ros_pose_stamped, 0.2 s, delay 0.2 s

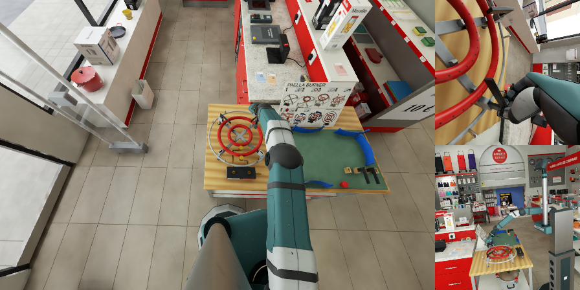R 333 731 136, 57 9 -82, -40 90 -18, 0, tips 14 31 125, 21 44 117, 5 46 115. Base. Head 77 66. Camera -47 232 921, 9 40 -91, 98 -22 0
pose: {position: {x: 0.3326, y: 0.7313, z: 0.1363}, orientation: {x: -0.226, y: 0.926, z: -0.023, w: 0.302}}
gripper: {position: 0.0000}
thumb: {thumb_x: 0.0143, thumb_y: 0.0308, thumb_z: 0.1246}
index: {index_x: 0.0206, index_y: 0.0445, index_z: 0.1174}
middle: {middle_x: 0.0051, middle_y: 0.0460, middle_z: 0.1153}
base: {forward: 0.0000, left: 0.0000, turn_left: 0.000}
head: {pan: 1.349, tilt: 1.149}

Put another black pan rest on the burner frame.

pose: {position: {x: 0.3325, y: 0.7308, z: 0.1264}, orientation: {x: -0.226, y: 0.926, z: -0.023, w: 0.301}}
gripper: {position: 0.0001}
thumb: {thumb_x: 0.0168, thumb_y: 0.0618, thumb_z: 0.1123}
index: {index_x: 0.0192, index_y: 0.0325, index_z: 0.1098}
middle: {middle_x: 0.0047, middle_y: 0.0336, middle_z: 0.1056}
